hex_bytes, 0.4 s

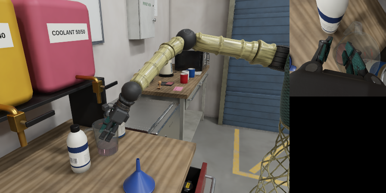R -192 447 798, -55 83 -6, -21 -7 97, 41. Camera 1496, -1 33 95, 100 3 0

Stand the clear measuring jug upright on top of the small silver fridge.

7EF80282C7F27F9818A30
